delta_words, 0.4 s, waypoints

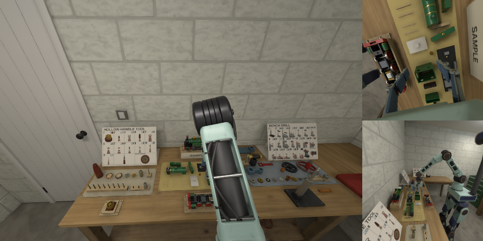R 155 652 532, 0 100 0, -3 0 100, 88. Base. Camera 759, 0 48 88, 100 0 0

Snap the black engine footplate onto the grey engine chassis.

R right 73 down 16 away 95 tipaway 0 B500500500
